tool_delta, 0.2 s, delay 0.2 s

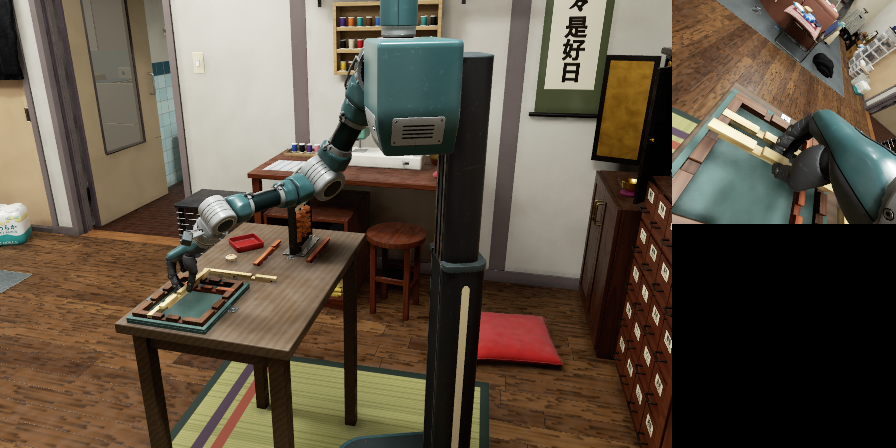R -389 626 1239, 0 100 -3, -94 1 35, 8, tips 15 36 125, 24 58 126, 6 59 125, -10 42 56, -22 41 51. Base. Camera 1440, -1 35 94, 100 2 0

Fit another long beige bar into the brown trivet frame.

R500500504499500500492t501510497i499495498m500496498r500500500l501499501 B500500500
